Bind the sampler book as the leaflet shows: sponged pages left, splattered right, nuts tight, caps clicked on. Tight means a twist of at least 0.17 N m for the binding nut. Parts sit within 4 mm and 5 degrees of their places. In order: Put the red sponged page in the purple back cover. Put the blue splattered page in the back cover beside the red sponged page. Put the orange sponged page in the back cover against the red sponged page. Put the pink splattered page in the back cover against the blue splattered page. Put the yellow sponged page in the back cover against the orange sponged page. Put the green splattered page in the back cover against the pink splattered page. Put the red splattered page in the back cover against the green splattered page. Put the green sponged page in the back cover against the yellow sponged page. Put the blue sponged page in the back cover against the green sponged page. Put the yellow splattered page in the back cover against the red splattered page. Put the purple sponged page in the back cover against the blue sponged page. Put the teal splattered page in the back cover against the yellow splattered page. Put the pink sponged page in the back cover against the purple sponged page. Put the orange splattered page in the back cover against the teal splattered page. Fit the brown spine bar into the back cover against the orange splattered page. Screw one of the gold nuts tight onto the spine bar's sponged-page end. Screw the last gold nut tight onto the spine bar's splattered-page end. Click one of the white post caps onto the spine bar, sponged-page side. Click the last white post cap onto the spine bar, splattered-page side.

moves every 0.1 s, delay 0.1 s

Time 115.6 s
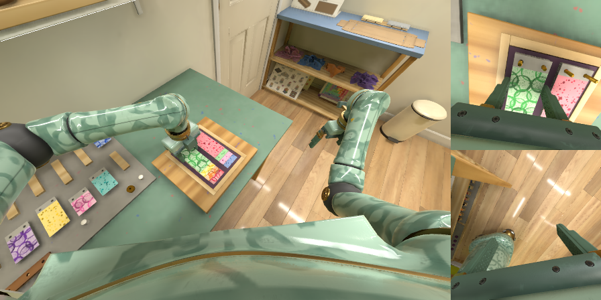C559 R602633336500600500599500511110e577604273 L466623319501600500563500578059e399562288

hold
L500497499
L500491499
L497484500
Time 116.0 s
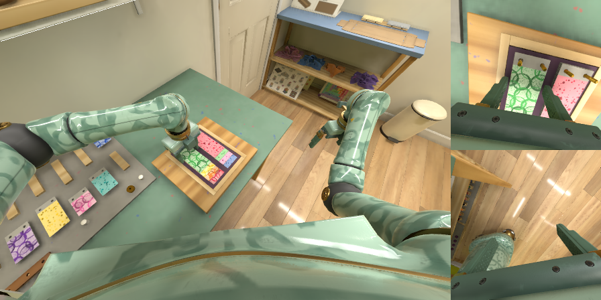C559 R602633336499600500599501511110e577604273 L466622319501600500563500578065e399561288

L492479502
L484480504
L473489506
L463496509
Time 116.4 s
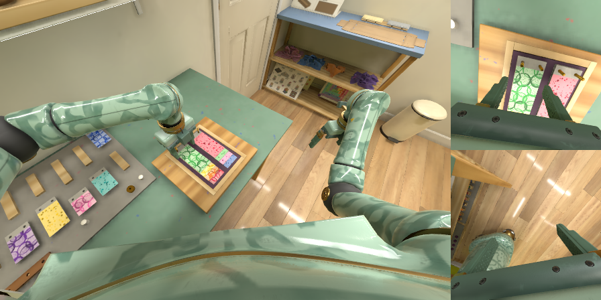C559 R602633336499600500599501511110e577604273 L463616319501600500563499578065e396556288

L454499511e476500480
L449499513e476501478
L448500513
L449500513500500501500
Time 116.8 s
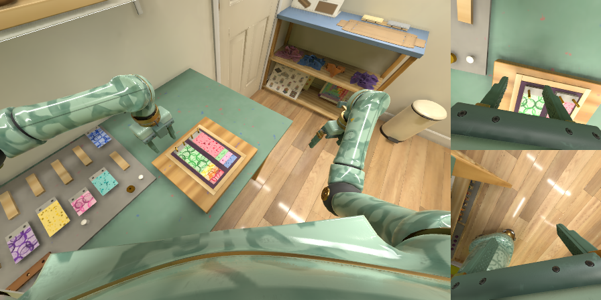C559 R602633336499600500599501511110e577604273 L446614324501600500563499578065e385555279

L449499513
L448500513
L448500513
L448502513
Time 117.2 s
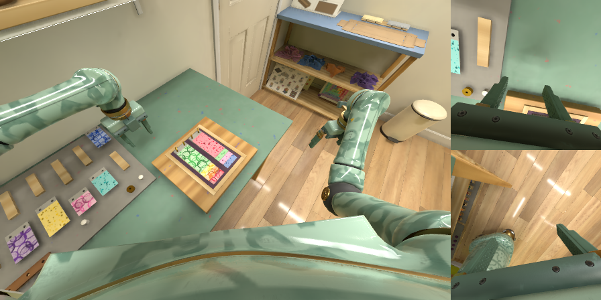C559 R602633336499600500599501511110e577604273 L420614331500600500563500578065e378554271

L449505513
L450509513
L451513513
L450514513
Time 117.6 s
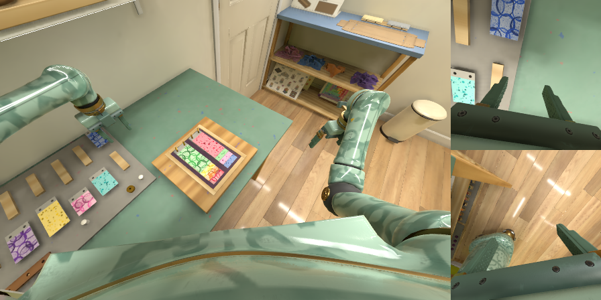C559 R602633336499600500599501511110e577604273 L398616337501600500563500578065e376554268

L450513513
L452510512
L455508512
L464505510
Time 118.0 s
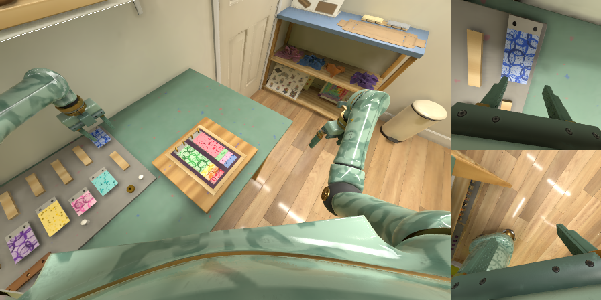C559 R602633336500600500599500511110e577604273 L376622342501600500563500578065e378556271

L476502507
L487500504
L495500502
hold
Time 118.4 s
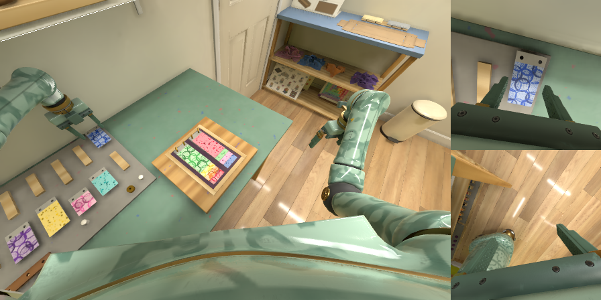C559 R602633336500600500599500511110e577604273 L364624345501600500563499578065e383556277

hold
hold
L501502500
L501506499
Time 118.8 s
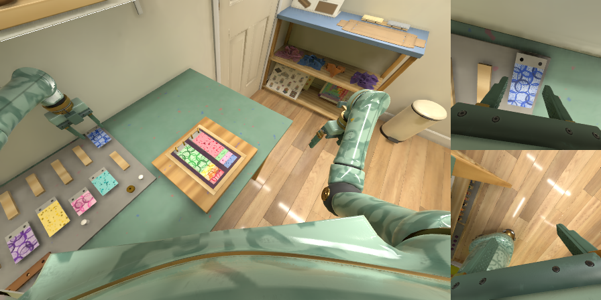C559 R602633336499600500599500511110e577604273 L364624346500600500563500578065e383556277

L502508499
L502509500
L501508500
L501507499
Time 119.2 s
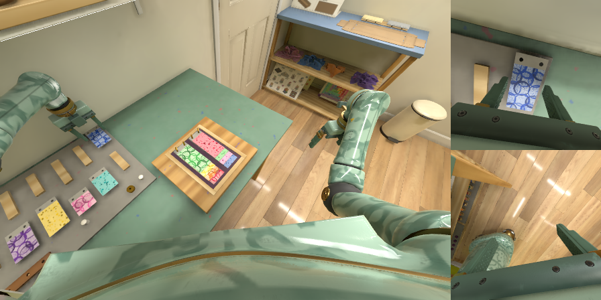C559 R602633336499600500599500511110e577604273 L364627346500600500563500578065e385558277

L500506499
L500505499
L500502500
hold
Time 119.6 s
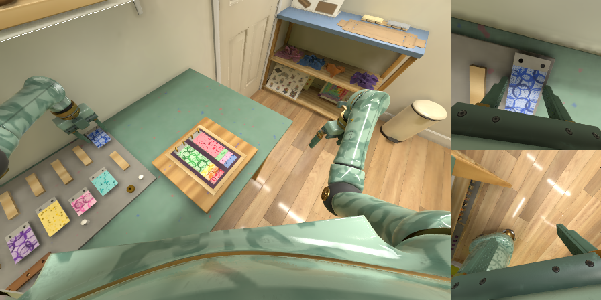C559 R602633336500600500599500511110e577604273 L364630345500600500563500578065e385559278

hold
hold
L500499499500500500460
L500499499500500500460
L500500500500500500460
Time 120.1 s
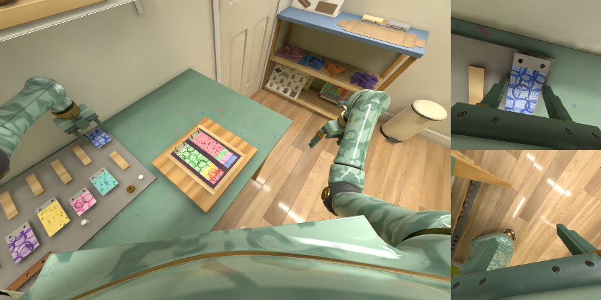C559 R602633336500600500599500511110e577604273 L364630345500600500563500578061e386559278

L500500500500500500490
L500496500500500500490
L500490500500500500490
L503483499
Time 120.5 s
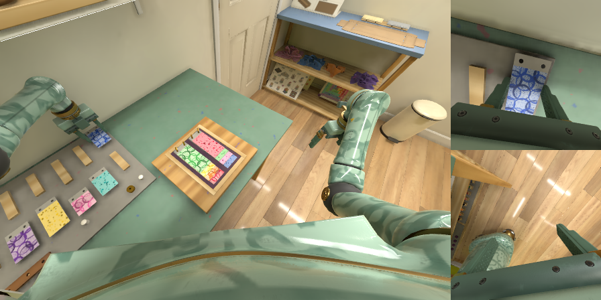C559 R602633336500600500599500511110e577604273 L364630345500600500563500578057e386559278

L507477497
L516478495
L527485493
L537491490
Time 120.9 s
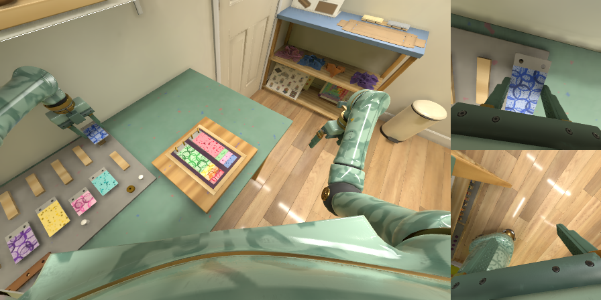C559 R602633336499600500599500511110e577604273 L368621345500600501563500578057e381556273

L545491487
L550490485
L552490486e495494496
L552491486
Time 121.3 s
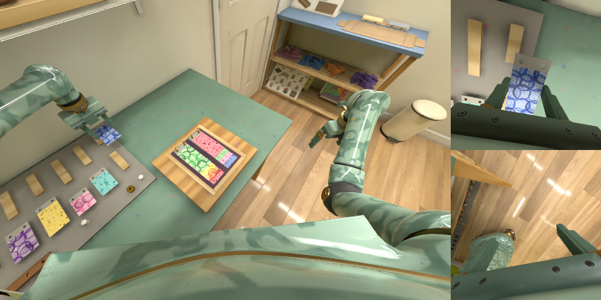C559 R602633336499600500599501511110e577604273 L386617340499600501563500578057e376555267

L553493486
L552495486
L552497486
L553499486
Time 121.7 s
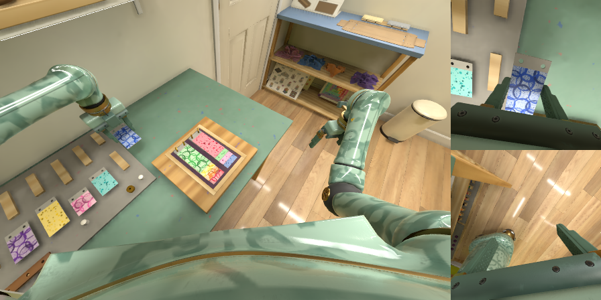C559 R602633336500600500599500512110e577604273 L409614334499600500563500578057e376554268

L553499487
L552500487
L552500486
L552500486
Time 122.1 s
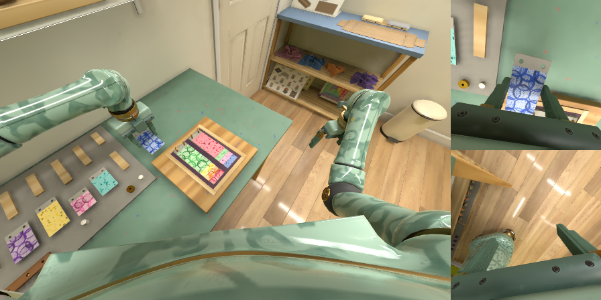C559 R602633336500600500599500511110e577604273 L432614328500600500563500578057e381554275

L552501486
L549502487
L546502488
L536501490
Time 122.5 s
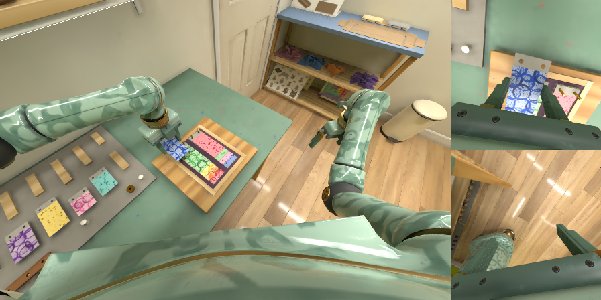C559 R602633336500600500599500511110e577604273 L454614321499600500563500578057e392555285

L524501493
L513500496
hold
hold
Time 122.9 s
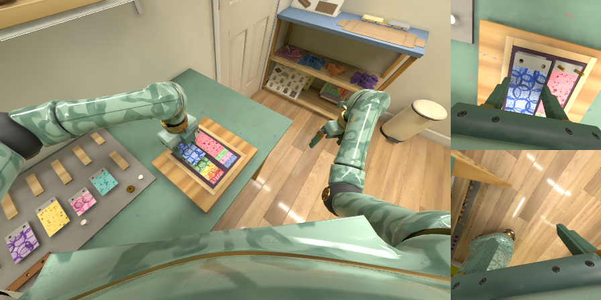C559 R602633336500600500599500511110e577604273 L466615318500600500563500578057e399556290

hold
L500502500
L500505500
L500506499
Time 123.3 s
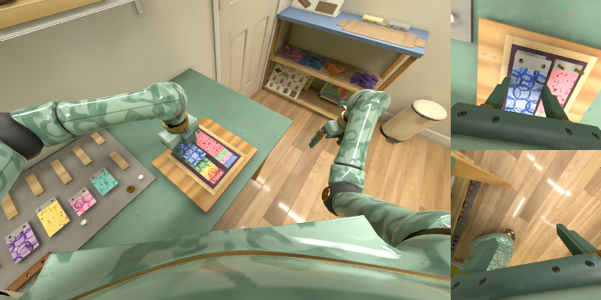C559 R602633336499600500599500511110e577604273 L466615318500600500563500578057e399556289

L499507499
L499508500
L500509500e502510497
L500509499
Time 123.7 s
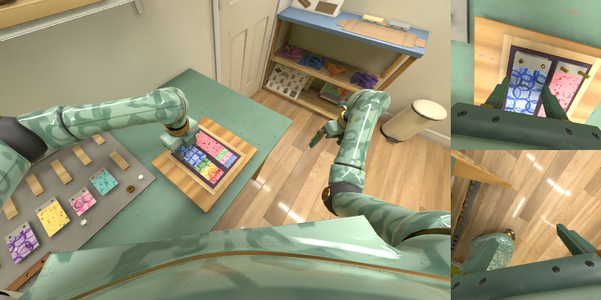C559 R602633336500600500599500511110e577604273 L466619319500600500563500578057e399558289

L500508500
L500505500
hold
hold
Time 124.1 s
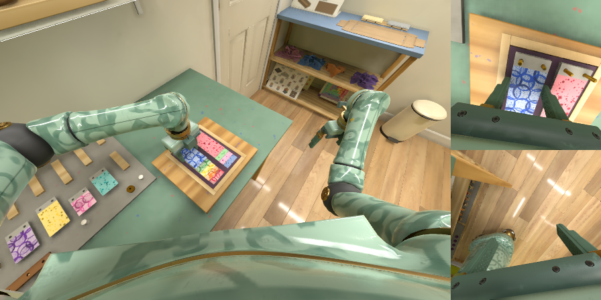C559 R602633336499600500599501511110e577604273 L466622319500600500563500578057e400562288

hold
L500500499500500500510
L500500499500500500508
hold
L500499500
L500496500
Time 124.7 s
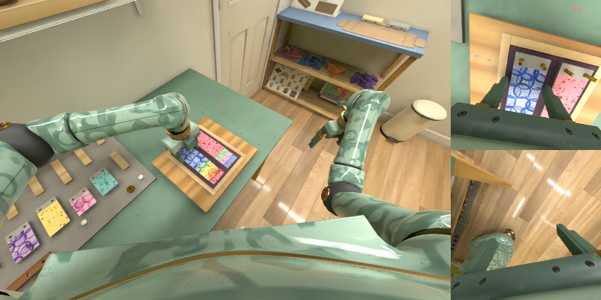C559 R602633336499600500599501511110e577604273 L466622318500600500563500578065e400562288

L500490500
L497485498
L492481495
L483483491
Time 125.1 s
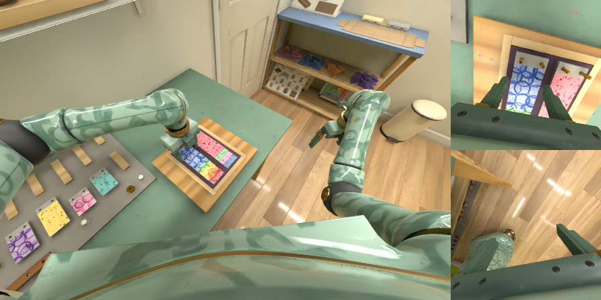C559 R602633336499600500599501511110e577604273 L465618318500600500563500578065e399559288

L473491486
L464497482
L458499479
L454499477
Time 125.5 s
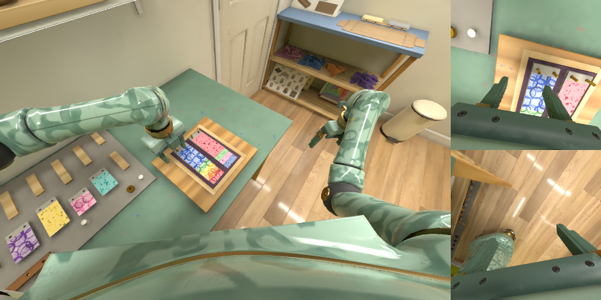C559 R602633336499600500599501511110e577604273 L456614314500600500563500578065e388555282

L453500476
L453501476
L453503476
L453505476
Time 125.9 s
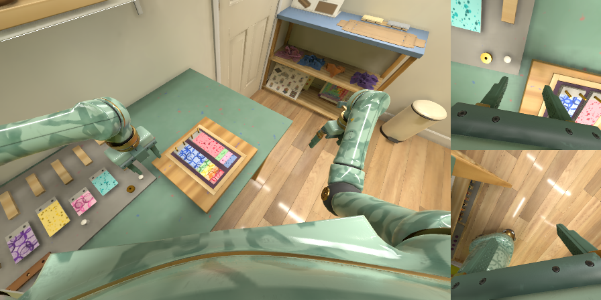C559 R602633336499600500599501511110e577604273 L434614303500600500563500578065e372552264

L453507477
L454509477
L455510477
L454510477
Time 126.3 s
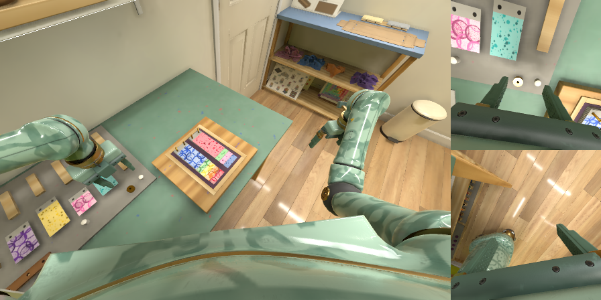C559 R602633336499600500599501511110e577604273 L413617293500600500563500578065e363547242

L454508477
L454506477
L454505477
L454504477
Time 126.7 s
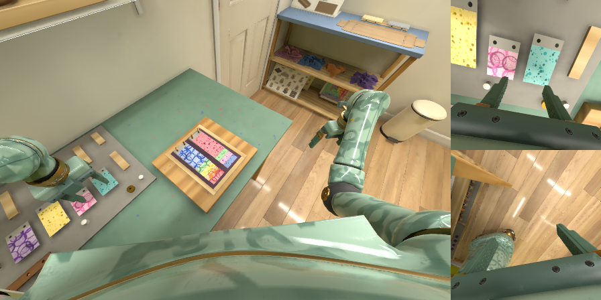C559 R602633336499600500599501511110e577604273 L393621283500600500563500578065e360539223

L453503476
L455503478
L459503480
L468502484
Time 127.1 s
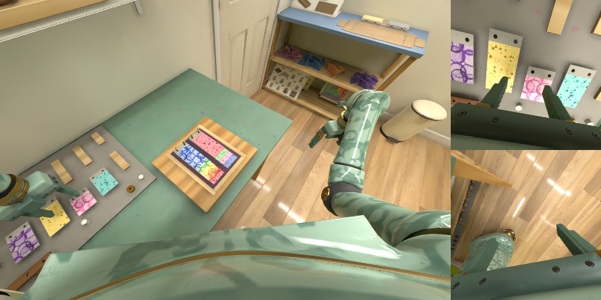C559 R602633336499600500599501511110e577604273 L375623274500600500563500578065e362531211

L479501489
L489501494
L495500497
hold
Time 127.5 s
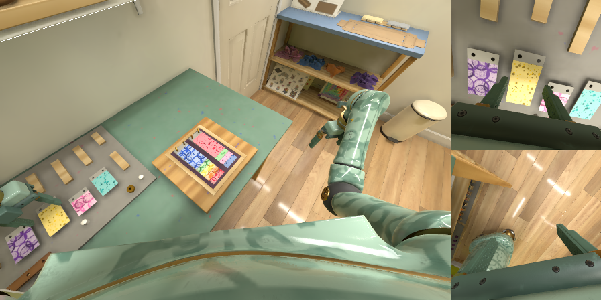C559 R602633336499600500599501511110e577604273 L363624269500600500563500578065e363528208

hold
L501500500500501500500
hold
hold
